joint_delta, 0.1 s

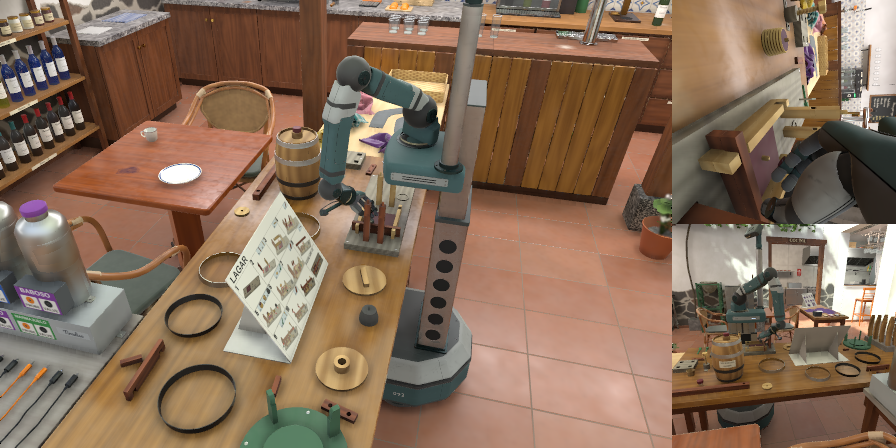R joints -52 52 120 61 126, 174 175 88, -64 -3 -77, 4 -100 2, 19, tips 15 30 124, 21 64 126, 4 64 125. Torso joints 758. Base. Camera -61 1580 1049, 20 -79 -57, -97 -25 0

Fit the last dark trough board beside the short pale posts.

R552484492524499513t500493500i500506500m500506500 B500500500
